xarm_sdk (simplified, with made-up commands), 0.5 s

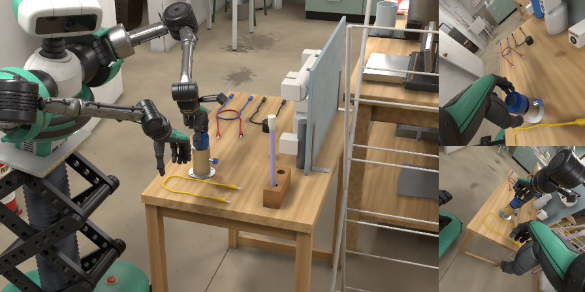R 437 -70 918, 1 -1 -100, 12 99 -1, 59, tips 15 10 124, 21 84 125, 4 84 125, -12 85 122, -27 84 111. L 436 170 887, 1 0 -100, 17 -98 0, 61, tips 15 -9 125, 24 -84 126, 6 -84 125, -10 -40 66, -22 -39 60. Base. Camera 1074 -1441 1760, -30 83 -46, 94 33 -2
right.set_servo_cartesian([437.1, -69.8, 918.3, -179.7, 0.3, 173.3])
right.set_gripper_position(526)
right.move_thumb(15.0, 9.6, 124.3)
right.move_index(21.0, 84.2, 125.3)
right.move_middle(4.0, 83.9, 125.3)
right.move_ring(-12.4, 85.3, 121.7)
right.move_little(-26.8, 84.0, 110.6)
left.set_servo_cartesian([435.7, 170.0, 886.5, 180.0, -0.7, 10.0])
left.set_gripper_position(539)
left.move_thumb(14.6, -8.6, 124.8)
left.move_index(23.6, -84.4, 125.6)
left.move_middle(5.9, -84.4, 125.2)
left.move_ring(-10.1, -40.2, 65.7)
left.move_little(-21.6, -39.3, 59.6)
base.move(0.0, 0.0, 0.0)

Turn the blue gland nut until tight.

right.set_servo_cartesian([437.3, -69.6, 918.2, -179.6, 0.3, 173.3])
right.set_gripper_position(524)
right.move_thumb(15.1, 9.6, 124.3)
right.move_index(20.9, 84.0, 125.3)
right.move_middle(4.1, 84.1, 125.3)
right.move_ring(-12.5, 85.7, 121.7)
right.move_little(-27.9, 87.9, 109.5)
left.set_servo_cartesian([436.4, 170.4, 886.6, 180.0, -0.7, 0.9])
left.set_gripper_position(269)
left.move_thumb(14.7, -17.6, 124.9)
left.move_index(23.6, -72.1, 125.7)
left.move_middle(5.8, -73.6, 125.4)
left.move_ring(-10.1, -40.2, 65.6)
left.move_little(-21.2, -39.4, 59.1)
base.move(-0.1, 0.1, 0.0)
